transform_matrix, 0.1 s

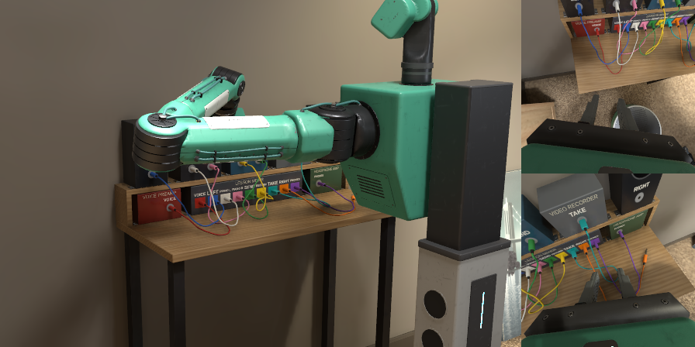R 603 -199 186, 62 -16 -77, -25 -97 0, 34. L 432 326 287, 44 -15 -88, -35 -94 -1, 34. Base. Camera -1108 1249 632, 80 -55 -22, -56 -83 1
right matrix: 0.742 -0.245 0.624 0.603 -0.188 -0.969 -0.158 -0.199 0.643 0.000 -0.765 0.186; gripper: 0.034
left matrix: 0.829 -0.347 0.440 0.432 -0.311 -0.938 -0.154 0.326 0.466 -0.009 -0.885 0.287; gripper: 0.034
base: 0.000 0.000 0.000

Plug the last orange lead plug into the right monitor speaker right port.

right matrix: 0.708 -0.394 0.586 0.614 -0.297 -0.919 -0.259 -0.244 0.641 0.009 -0.768 0.155
left matrix: 0.829 -0.346 0.439 0.433 -0.311 -0.938 -0.153 0.325 0.465 -0.010 -0.885 0.287
